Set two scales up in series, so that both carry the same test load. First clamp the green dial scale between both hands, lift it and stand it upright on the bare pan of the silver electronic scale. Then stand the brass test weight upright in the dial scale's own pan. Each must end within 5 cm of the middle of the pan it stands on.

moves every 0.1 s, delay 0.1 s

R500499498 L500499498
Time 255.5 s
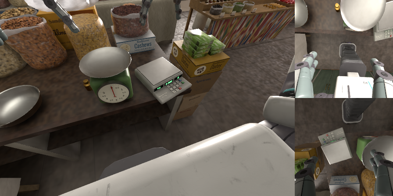C553 R511539376500600500405500468126t500425646i512574647m488574647e586499321 L437527319500600500595500532126t500575645i512426647m488426647e385486242

R501505497500499500500 L496502495501500500500
R503514496500496500500 L489508491502500500500e483513496
R505525494501493500500 L481515487505500500500e474520489
R504532493503489501500 L475522484507500500500
R502537492505486502500 L471529484510500501500e465529475
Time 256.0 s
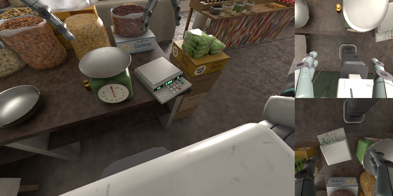C554 R512546374500600501408500462126t500425646i512574647m488574647e589501321 L432531315500600505595499532126t500575645i512426647m488426647e379490239

R500538492507484502500 L469535486513500501500e463537474
R500540492509482502500 L468542491516500501500e465541469
R498538492509482502500 L471544497517500501500
R497536493509482502500 L475545503517497501500
R496532494509483501500 L480540507516494499500e479542480
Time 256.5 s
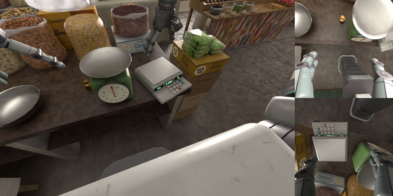C553 R512566372495599514423504436126t500425646i512574647m488574647e599509322 L417552312498596529595492531126t500575645i512426647m488426647e362509224

R496532494510483500500 L483538510516491497500
R496529493511483500500 L486533511515489496500
R495529493511483500500 L489531511514488495500
R495528493511483499500 L491530512513487494500
R494526494511484498500e503513504 L493528513512487493500
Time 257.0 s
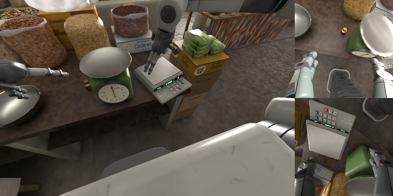C553 R509583369488595529446518418126t500425646i512574647m488574647e604515322 L409571319497585553587476543126t500575645i512426647m488426647e354527214

R494525494512484498500e503513504 L493528514512487492500
R493525495512484498500 L494527516512488491500
R492523496512484497500 L495526517511488490500
R492523496512485497500 L496526516511488490500
R492523496513485496500 L496526517511488489500
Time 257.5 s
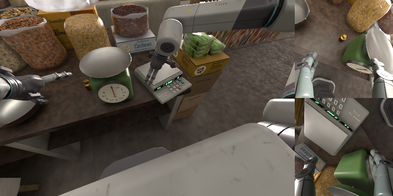C553 R505596368482588543471538412126t500425646i512574647m488574647e605520324 L405585328495573568570454554126t500575645i512426647m488426647e353535212

R491522496514485496500 L496526518510488488500
R491521497514486496500e491511510 L497525519509489488500
R490521499514487495500e489512512 L498525520509489488500
R490521500514487495500e484508512 L500525522509489487500
R489520502514487494500 L500526524508489487500
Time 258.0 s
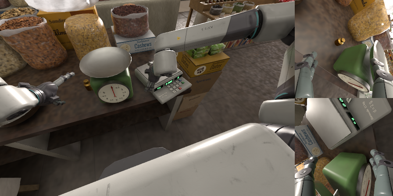C553 R500607367475577558497560420126t500425646i512574647m488574647e601523328 L403598338495561579547432556126t500575645i512426647m488426647e352537219

R488520504515488494500 L500527525507489486500
R486519507515489494500 L501529526506489485500
R485521511516489494500 L501532529504489484500
R482520519515492496500e469513516 L502532532502490485500
R480520527513496499500e469516515 L503530533501491487500
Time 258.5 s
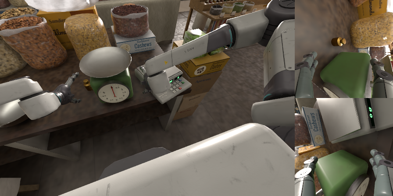C553 R492618372469563571520578440126t500425646i512574647m488574647e589527335 L403614353494555583516418555126t500575645i512426647m488426647e353542235

R481518530509498501500e474516512 L504526530501492489500
R485516528e479516509 L505522526501494491500
R490509523502500501500e485510506 L504513520501496494500
R494505516 L503509513501497496500
R498503508 L502505507
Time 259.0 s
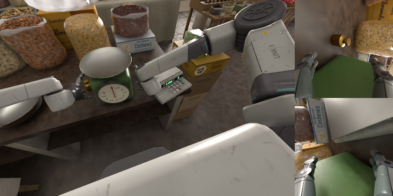C554 R484627385467555577520584449126t500425646i512574647m488574647e577534340 L405626367494555583497416555126t500575645i512426647m488426647e358549250

R500500503
hold
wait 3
L501498499
R502498499 L501497498
hold
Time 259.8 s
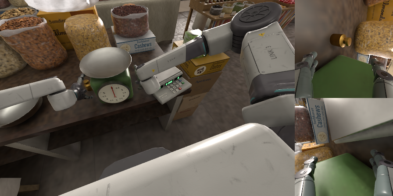C553 R483627387467555577520584449126t500425646i512574647m488574647e576535340 L405628368494555584495416554126t500575645i512426647m488426647e359550252

R501498498 L501497499
hold
hold
R496499498 L506499500
R491499497 L512499501
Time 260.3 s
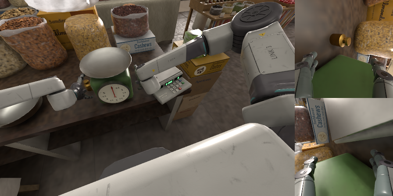C553 R483627387467555577520584449126t500425646i512574647m488574647e576535340 L405627368494555584495416554126t500575645i512426647m488426647e359550252

R487499495500500499500 L517499502
R486499495 L517499502
R487499495 L515499502499499500500e507499514
R490499496e489499501 L513499501
R491499496500499501500e489499501 L513498501500500500500
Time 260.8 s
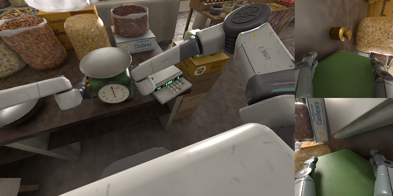C553 R477627385467555577521583449126t500425646i512574647m488574647e571536342 L412627369494555583495417555126t500575645i512426647m488426647e361551257

R490497496 L515498500501501499500
R489496495500498501500 L515496501501502499500
R490497494 L518497500500504499500
R487496492500496501500 L522497501500505499500
R484496491 L526496501t500502499
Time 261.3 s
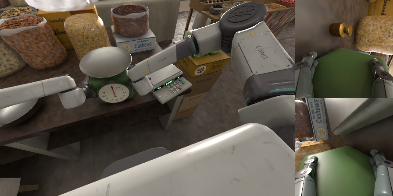C554 R474627385467555577520584449126t500426646i512574647m488574646e568536342 L415627370493555583493417555126t500574646i512426647m488425646e362551259

R483494491t500498499 L526494502
R482492491500495501500 L526492502501506499500m500502501
R482487491 L526486502
R482482491500495502500m500497501 L526481502e505491508
R482477491t500495498 L526477502501506499500t500506498m500505502e505489508
